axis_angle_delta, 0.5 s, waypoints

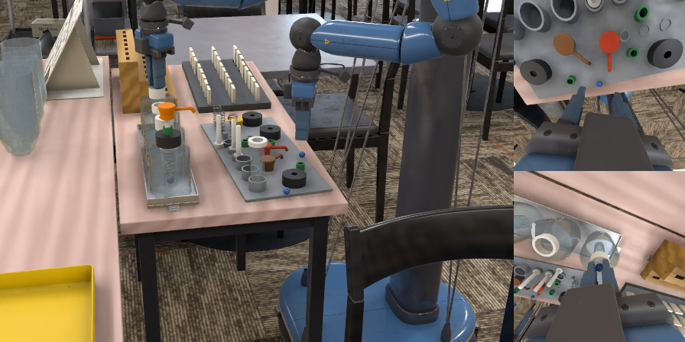R 563 -105 151, 0 0 -100, 50 -87 0, 14. L 247 89 77, 0 -1 -100, -34 -94 0, 51. Base. Camera 664 1560 697, -19 -88 -43, -98 20 1

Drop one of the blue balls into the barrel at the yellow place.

right position: 0.0 0.0 0.0; gripper: 1.2
left position: -0.1 0.0 -5.5; gripper: 3.4
base: 0.0 0.0 0.0
